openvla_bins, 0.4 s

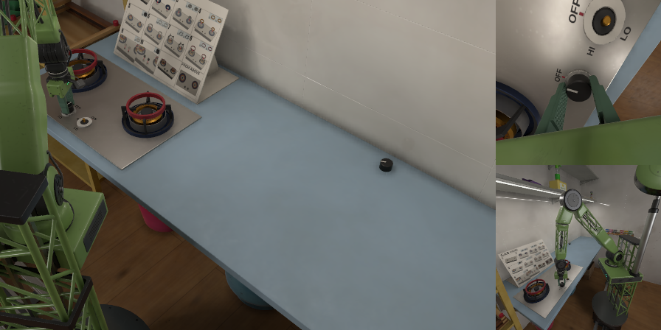R -624 -197 1903, 0 71 70, -14 69 -71, 38. Base. Camera 2077, 0 -72 -70

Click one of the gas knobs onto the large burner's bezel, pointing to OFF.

128 133 133 128 128 128 0 128 128 128
